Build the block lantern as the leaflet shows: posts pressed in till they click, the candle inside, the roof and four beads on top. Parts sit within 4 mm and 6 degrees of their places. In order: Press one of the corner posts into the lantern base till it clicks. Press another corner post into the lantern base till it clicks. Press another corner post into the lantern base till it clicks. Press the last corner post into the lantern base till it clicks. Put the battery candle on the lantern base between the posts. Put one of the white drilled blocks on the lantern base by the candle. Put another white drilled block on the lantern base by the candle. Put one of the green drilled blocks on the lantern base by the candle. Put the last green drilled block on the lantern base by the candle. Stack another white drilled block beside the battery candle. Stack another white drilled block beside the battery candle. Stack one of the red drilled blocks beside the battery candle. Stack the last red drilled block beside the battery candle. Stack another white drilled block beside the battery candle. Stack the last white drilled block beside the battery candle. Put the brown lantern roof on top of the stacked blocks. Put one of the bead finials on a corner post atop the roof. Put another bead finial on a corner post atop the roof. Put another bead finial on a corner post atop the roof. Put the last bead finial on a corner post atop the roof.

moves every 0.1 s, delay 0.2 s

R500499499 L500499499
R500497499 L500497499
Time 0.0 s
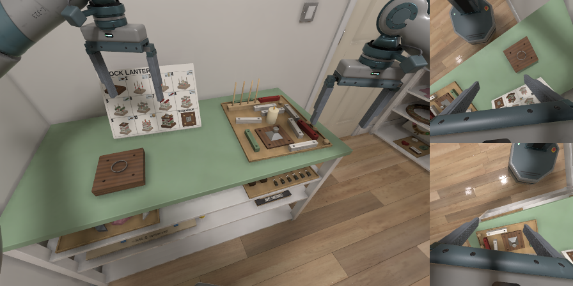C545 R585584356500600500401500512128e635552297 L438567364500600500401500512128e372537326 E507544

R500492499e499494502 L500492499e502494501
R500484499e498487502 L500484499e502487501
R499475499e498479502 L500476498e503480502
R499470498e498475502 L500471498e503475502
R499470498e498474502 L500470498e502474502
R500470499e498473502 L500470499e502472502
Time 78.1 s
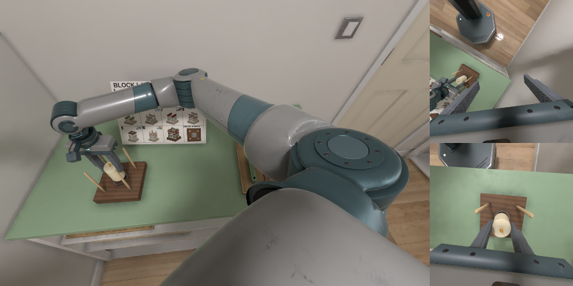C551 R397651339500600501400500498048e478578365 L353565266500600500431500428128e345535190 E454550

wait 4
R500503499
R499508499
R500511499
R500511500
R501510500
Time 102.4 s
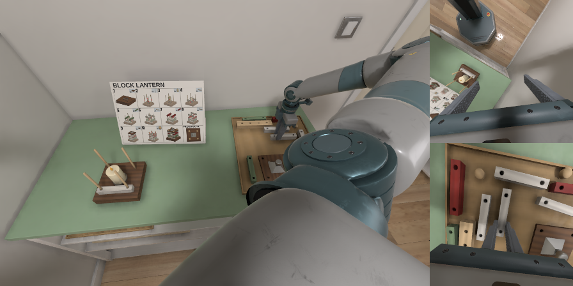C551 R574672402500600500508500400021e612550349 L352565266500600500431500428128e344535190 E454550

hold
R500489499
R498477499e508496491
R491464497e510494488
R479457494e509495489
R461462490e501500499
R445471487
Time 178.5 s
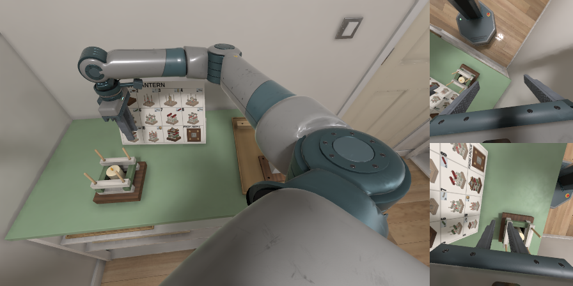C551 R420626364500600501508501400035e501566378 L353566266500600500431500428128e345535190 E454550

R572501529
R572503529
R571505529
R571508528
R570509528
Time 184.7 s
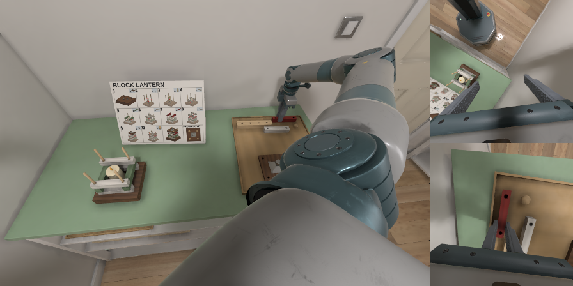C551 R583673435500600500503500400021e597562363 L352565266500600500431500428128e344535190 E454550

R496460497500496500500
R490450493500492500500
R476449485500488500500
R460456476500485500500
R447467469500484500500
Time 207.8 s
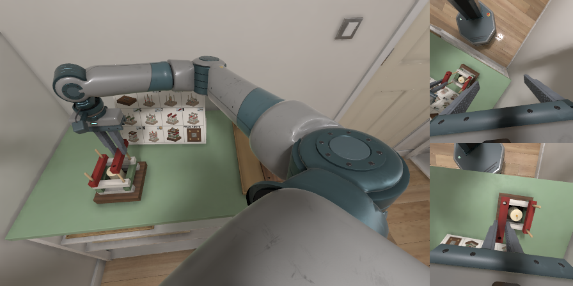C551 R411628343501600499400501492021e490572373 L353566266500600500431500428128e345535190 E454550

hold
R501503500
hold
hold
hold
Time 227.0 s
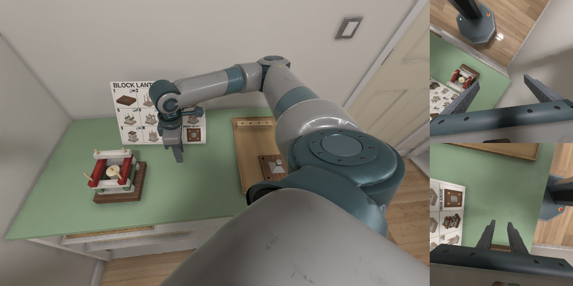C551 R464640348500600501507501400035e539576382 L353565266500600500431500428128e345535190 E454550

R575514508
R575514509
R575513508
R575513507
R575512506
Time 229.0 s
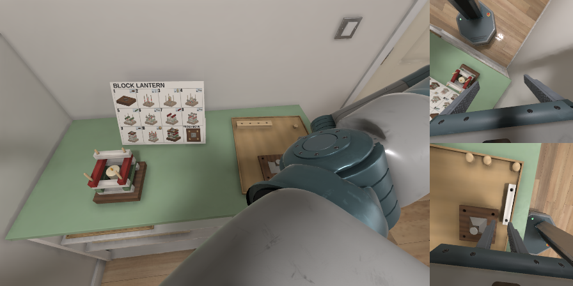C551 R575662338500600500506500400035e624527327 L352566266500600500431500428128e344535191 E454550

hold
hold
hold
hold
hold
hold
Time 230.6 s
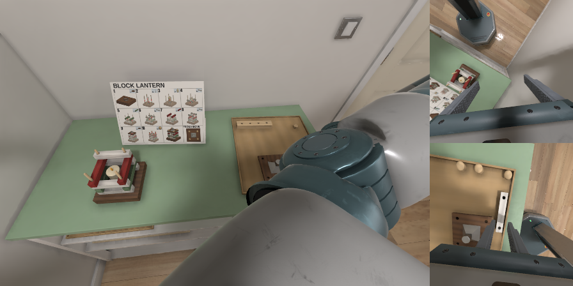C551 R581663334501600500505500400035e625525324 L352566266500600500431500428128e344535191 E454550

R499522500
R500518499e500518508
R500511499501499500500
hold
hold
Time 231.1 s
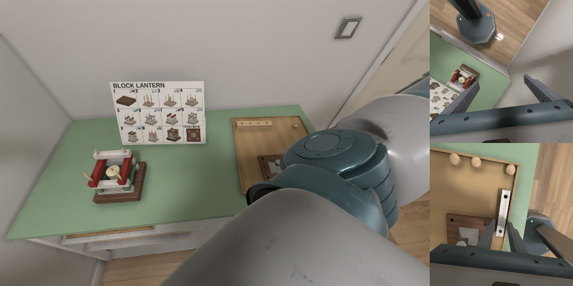C551 R580672335501600500505500400035e625532329 L352566266500600500431500428128e344535191 E454550

R500500499500500500465
hold
hold
hold
hold
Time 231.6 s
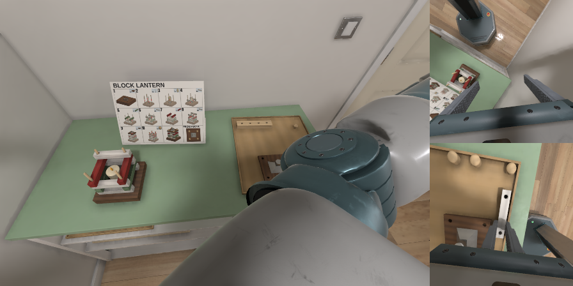C551 R580673335501600500506500400021e625534329 L352565266500600500431500428128e344535191 E454550

hold
R500489499
R499478500
R495464506
R488457515
R472461526e493481504
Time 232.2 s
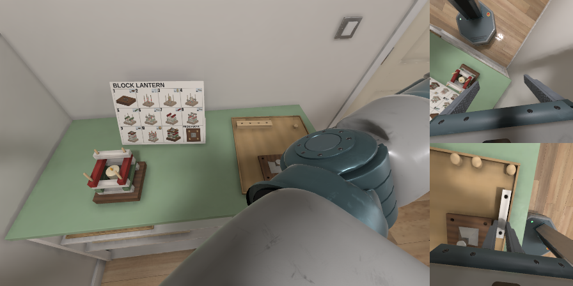C551 R580669335501600500506500400021e625532328 L352565266500600500431500428128e344535191 E454550

R456470535e491501518
R443480537e489520530
R435485534e486532538
R431487528e481539543
R428487521e476545546
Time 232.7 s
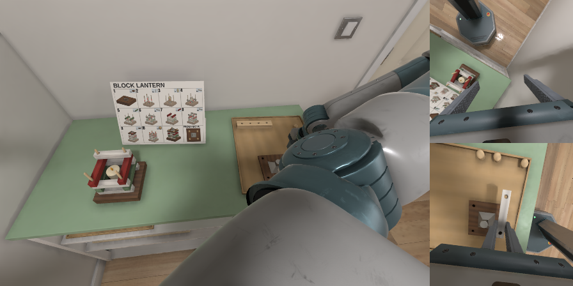C551 R566657347501600500506500400021e623527330 L352566266500600500431500428128e344535191 E454550

R426488515
R424488509501499501500
R423489503
R423490498
R423490493
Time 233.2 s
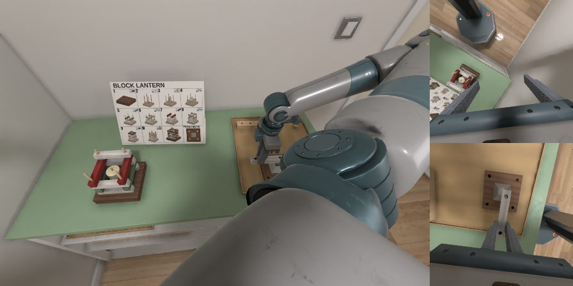C551 R537653354501600500506500400021e613544347 L352566266500600500431500428128e344535191 E454550

R424490489500500500500
R425489485
R426489481
R427489477e416542536
R428488473e412535532
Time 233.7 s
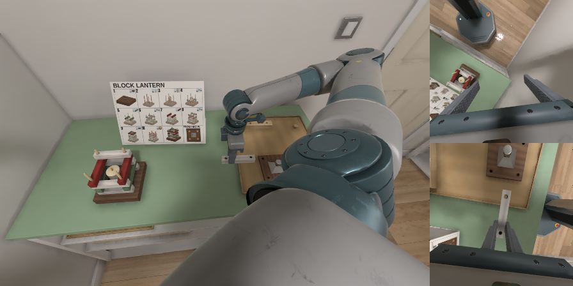C551 R507649351501600500507500400021e591564366 L353566266500600500431500428128e344535190 E454550

R429488470
R430487467500499500500
R431487465
R432486463
R433485463
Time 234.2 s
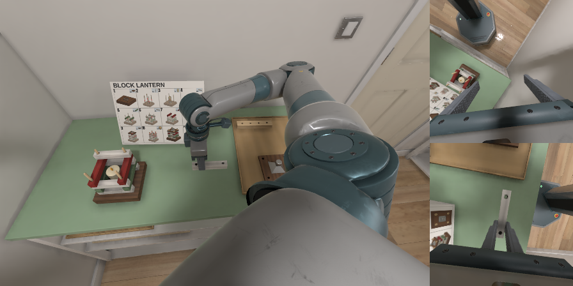C551 R479645340501600500507500400021e558578378 L353566266500600500431500428128e344535190 E454550

R434484463
R433483464e410501492
R433482466500499501500e414485491
R432482470e417479487
R430482474
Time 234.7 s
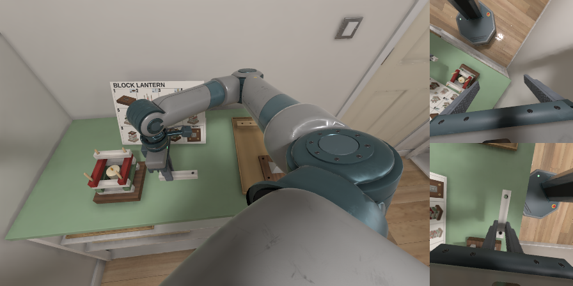C551 R453639326501600500507500400021e521584379 L353566266500600500431500428128e345535190 E454550

R429482478
R428483481
R427483484
R428484486
R432485489
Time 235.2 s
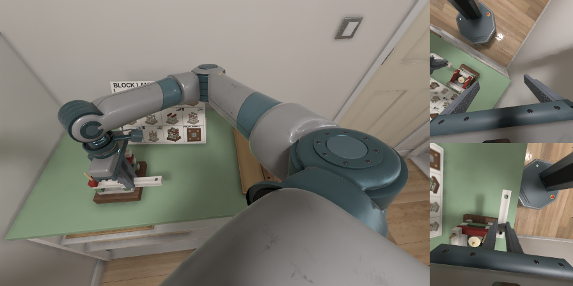C551 R425632316501600500508500400021e490577372 L353565266500600500431500428128e345535190 E454550

R439487491
R453490494
R467493496
R482495499
R492497500
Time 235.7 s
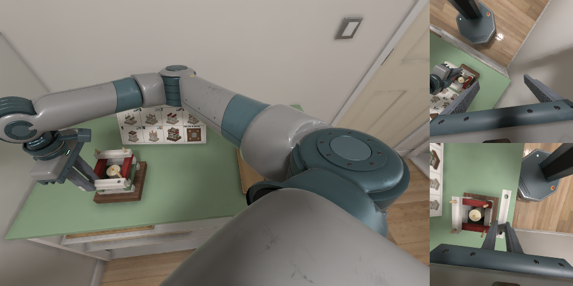C551 R400628312501600500508500400021e470573361 L353566266500600500431500428128e345535190 E454550

hold
hold
hold
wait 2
R502499500
R503499500
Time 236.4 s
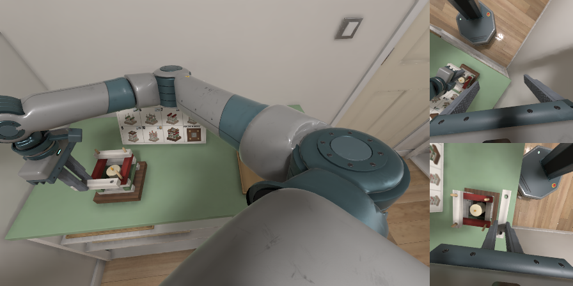C551 R397627312500600500508500400021e466572359 L353565266500600500431500428128e345535190 E454550

R503499500500500499500
hold
hold
hold
hold
hold
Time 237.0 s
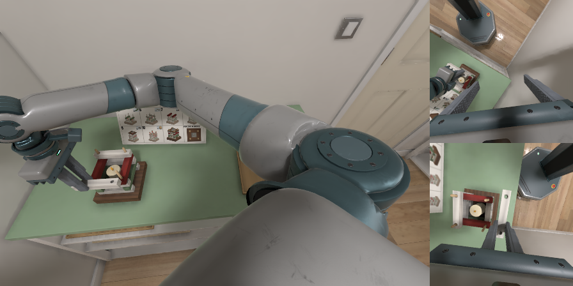C551 R397627312501600500508500400021e466572359 L353566266500600500431500428128e345535190 E454550

hold
R498499508
R494499517500499501500
R490499528
R488499534
R489501533
R491502527
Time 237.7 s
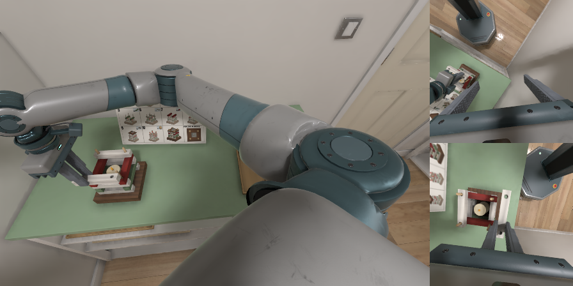C551 R395627317501600500509500400021e467571359 L353565266500600500431500428128e345535190 E454550

R494505517501500501500
R498506509
R500508503
R502508501
hold
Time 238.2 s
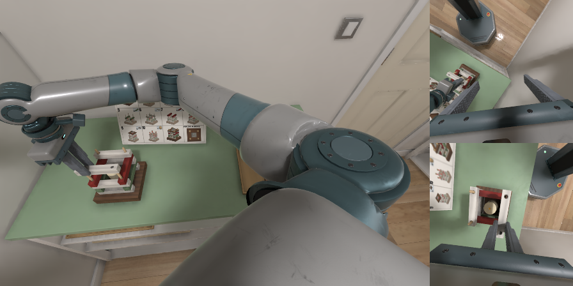C551 R391629326500600500509500400021e468571360 L353565266500600500431500428128e345535190 E454550

hold
R501500500
hold
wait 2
R501509500
R501518500e502508499
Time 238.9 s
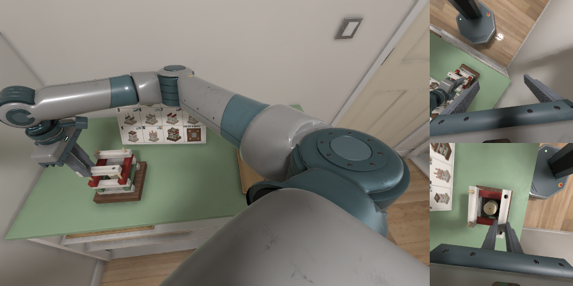C551 R391631326500600500509500400021e468572360 L353565266500600500431500428128e345535190 E454550

R501524500
R501523500
R501519500
R501515500500500501500
R502509500
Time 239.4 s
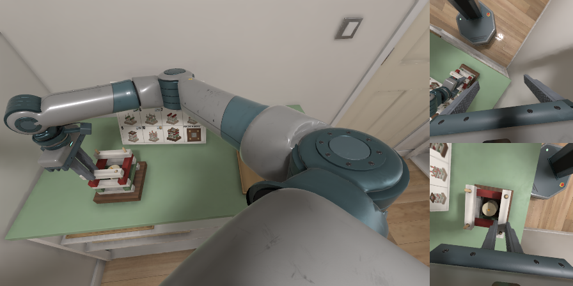C551 R391637326500600500509500400021e469575360 L353566266500600500431500428128e345535190 E454550

hold
R502501500
hold
hold
R501499500500500500515
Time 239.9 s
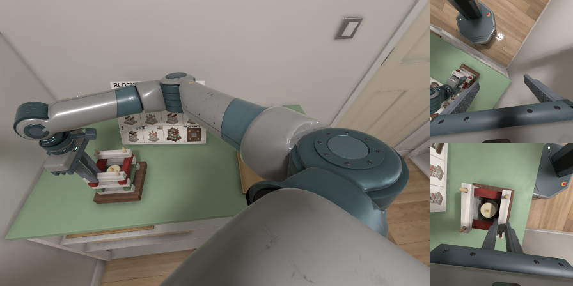C551 R391641326500600500509500400021e469577360 L353566266500600500431500428128e345535190 E454550

R501499500500500500507
hold
hold
R502494500
R502484500
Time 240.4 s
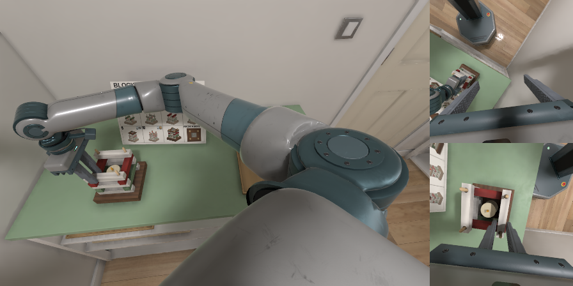C551 R391641326500600500509500400028e469577359 L353566266500600500431500428128e345535190 E454550

R504470500
R508457501
R521458504500500500514
R542474507
R560492511e545501529
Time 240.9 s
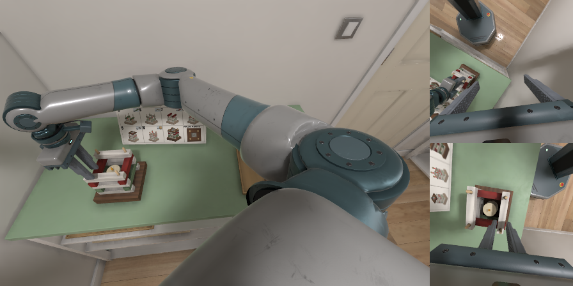C551 R392632326500600501509501400028e469574360 L353566266500600500431500428128e345535190 E454550

R570505512e556507532
R574509513
R575512512
R575512512
R575513512
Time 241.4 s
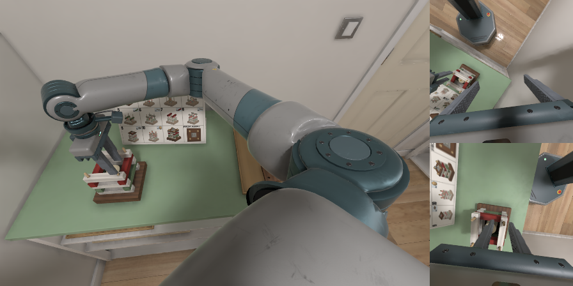C551 R414630330499600501509501400042e485573371 L353565266500600500431500428128e345535190 E454550

R575513513
R575513514
R575513515
R575513515
R574512516
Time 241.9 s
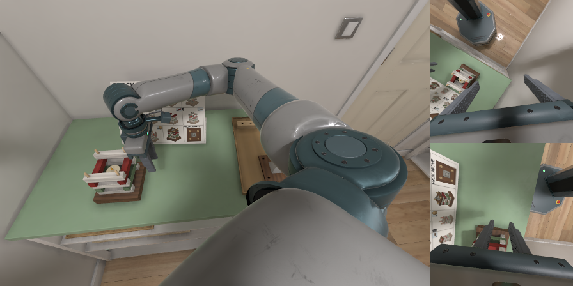C551 R443635336499600501509501400042e512576380 L353565266500600500431500428128e345535190 E454550

R574512517
R573512517
R573512517
R572512517e584481486
R573512518500500499500e583478480
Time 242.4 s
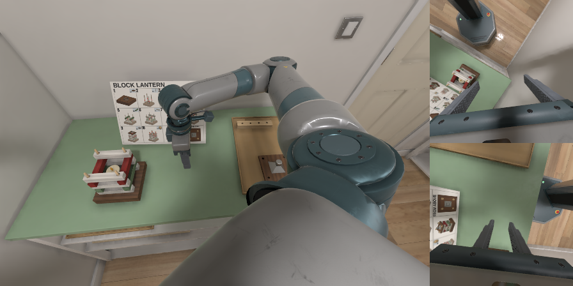C551 R472640343500600500509500400042e544576381 L353565266500600500431500428128e345535190 E454550

R573511517
R573511517
R573511515
R573511514
R573511512
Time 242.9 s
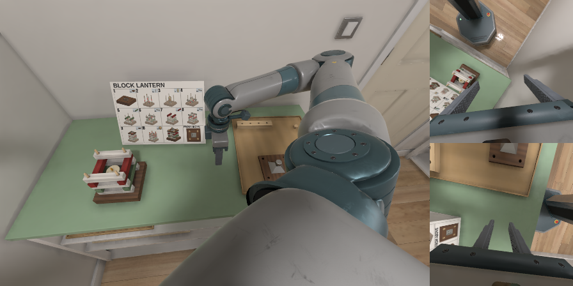C551 R500645350500600500509500400042e578568373 L353566266500600500431500428128e344535190 E454550

R574510510
R574510508
R574510506
R574511504e543459451
R575511503
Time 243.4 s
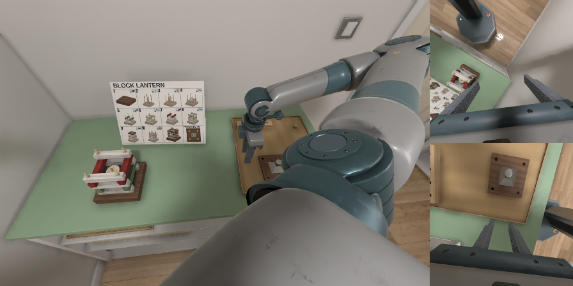C551 R528650355500600500509500400042e605553356 L353566266500600500431500428128e344535190 E454550

R572511502
R566510502
R554508503
R540505503500500499500
R526503502
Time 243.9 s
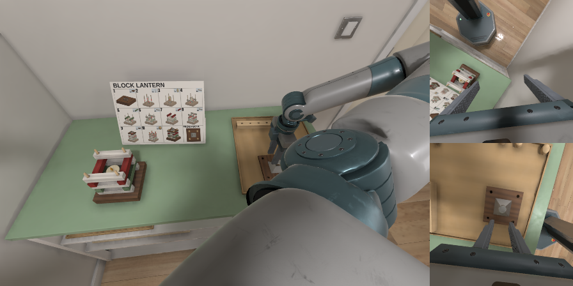C551 R556655357500600500509500400042e620537338 L352565266500600500431500428128e344535191 E454550

hold
hold
hold
hold
hold
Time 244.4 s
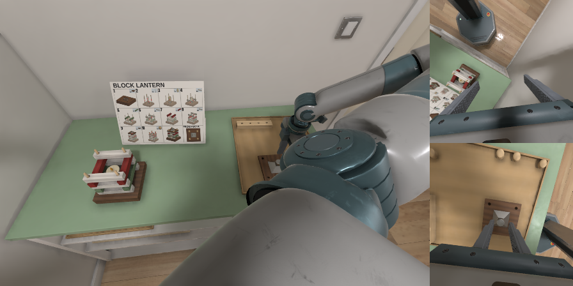C551 R565656358501600500509500400042e622532333 L352565266500600500431500428128e344535191 E454550

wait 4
R499499499
hold
hold
hold
R498505499
R496512500500500501500
R496519500e497514511
R497522500
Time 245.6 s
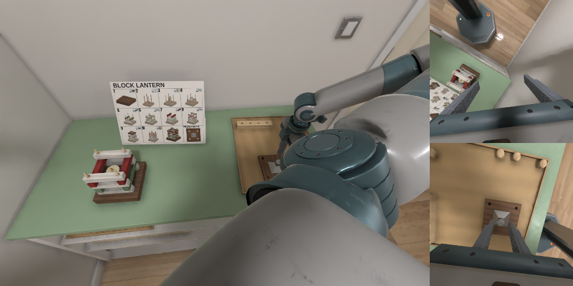C551 R564656358501600500509500400042e622532333 L352565266500600500431500428128e344535191 E454550

R499521500
R500517498
R500511499
hold
hold
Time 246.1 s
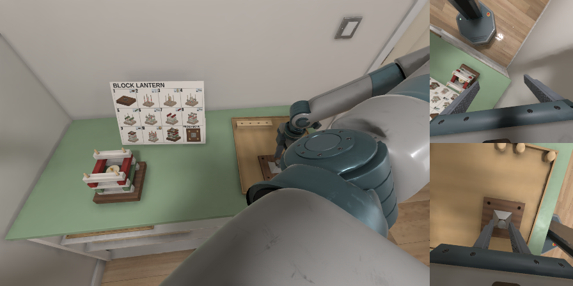C551 R563665358500600500509500400042e620537338 L352566266500600500431500428128e344535191 E454550

R500500499501500500460
R500499498501500500460
R500499499500500500475
hold
hold
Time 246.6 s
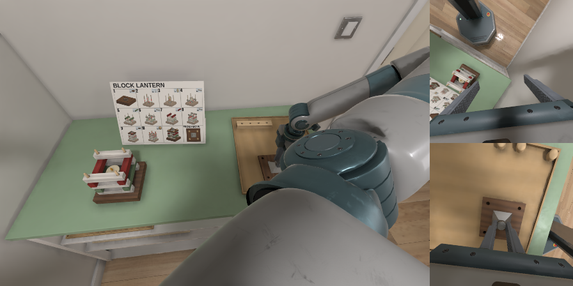C551 R563666358500600500509500400024e619538339 L352566266500600500431500428128e344535191 E454550

hold
hold
R500489498
R499478498
R493463498
R483454498
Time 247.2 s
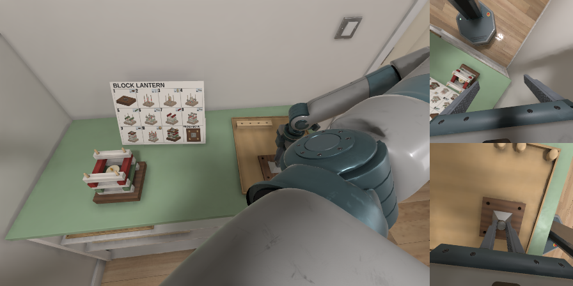C551 R563666358500600500509500400024e619538339 L352566266500600500431500428128e344535191 E454550

R465455499e501501499
R449462501
R437470503
R432474503
R430476501
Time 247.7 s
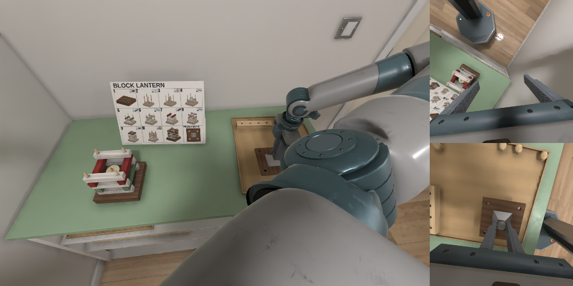C551 R554651358500600500509500400024e621535336 L352565266500600500431500428128e344535191 E454550

R430477497
R429478493
R429478489
R429479486
R430479482
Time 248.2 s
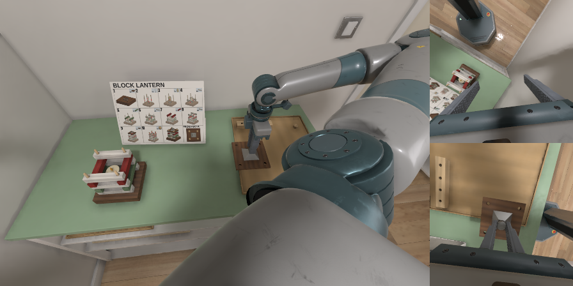C551 R527641358501600500509500400024e608549353 L353565266500600500431500428128e344535190 E454550

R431480479e425535545
R433480475e419530541
R433479473e414525537
R435479470e411519532
R435479467
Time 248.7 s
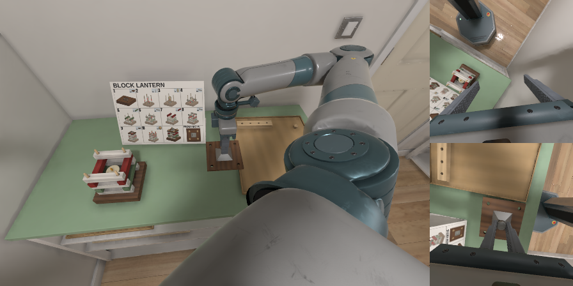C551 R500634352500600500509500400024e582565372 L353566266500600500431500428128e344535190 E454550

R437479465
R437480463
R438481461
R438483460e406491503
R439485460e409486497
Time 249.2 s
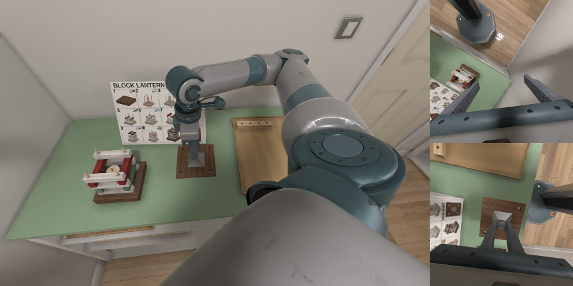C551 R474626339501600500509500400024e546571382 L353566266500600500431500428128e345535190 E454550

R438487460e412483492
R438489460500500500500e415479487
R437492462e420480483
R436494464
R435497466
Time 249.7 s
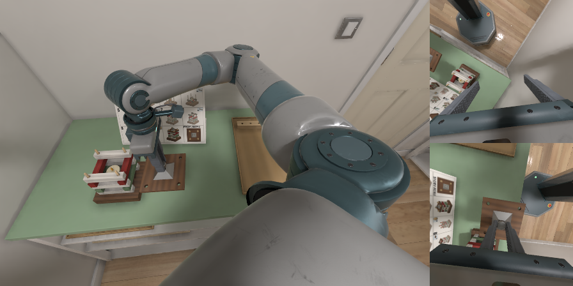C551 R450621324501600500509500400024e510567381 L353566266500600500431500428128e345535190 E454550

R435498468
R439499472
R446499476
R458499482
R470499488
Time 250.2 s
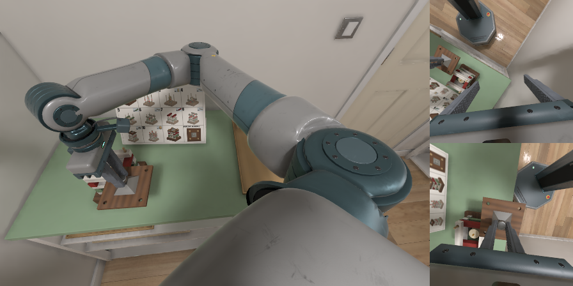C551 R424620311502600500509500400024e482563371 L353565266500600500431500428128e345535190 E454550

R483499494
hold
hold
hold
hold
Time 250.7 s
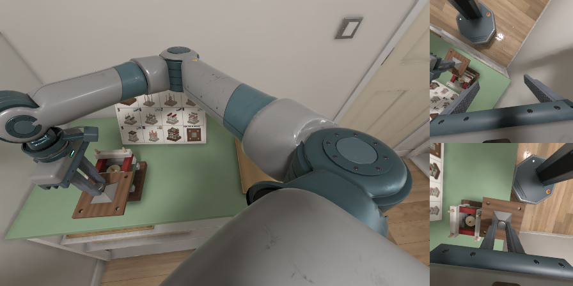C551 R412620306501600500509500400024e472562364 L353565266500600500431500428128e345535190 E454550

hold
hold
R502499500
R503499501
hold
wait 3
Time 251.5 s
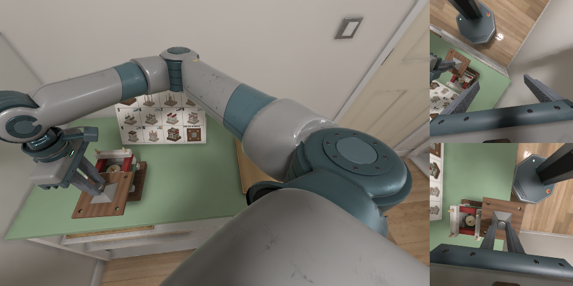C551 R412620306501600500509500400024e472563365 L353565266500600500431500428128e345535190 E454550

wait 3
R498499508
R494499518
R488499531500499500500
R483499541
R480499547
R479499550
